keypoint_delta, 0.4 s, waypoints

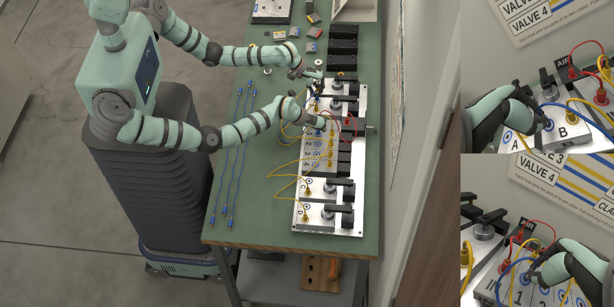R 113 1526 1191, 11 95 29, 94 -1 -33, 0, tips 14 29 104, 14 45 105, 6 37 59. L 124 1526 1355, 5 95 -31, -99 0 -15, 0, tips 13 -29 104, 14 -46 104, 6 -37 60. Base. Camera 1615, -11 80 59, 99 13 0

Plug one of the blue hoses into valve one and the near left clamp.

R501517499495500501503500498t500506499i501494498m500500498 L503517502498499499498499499t500495498i501504498m500500497 B501501500
